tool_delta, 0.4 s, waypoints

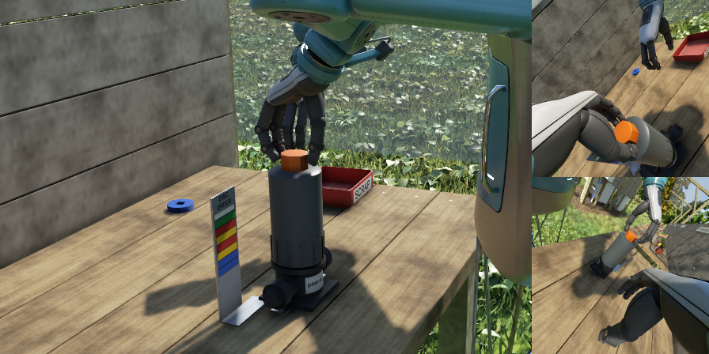R 56 335 1280, 0 100 0, -42 0 -91, 69, tips 15 5 125, 21 88 126, 4 89 125. L 29 285 1033, 0 100 -1, 76 0 -66, 46, tips 15 -16 124, 21 -77 126, 4 -77 126. Base. Camera 509, -1 30 96, 100 5 0

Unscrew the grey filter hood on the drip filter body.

R500500499500500500501t500500500i500500500m500500500 L500500501500500579501t500500500i500500500m500500500 B500500500
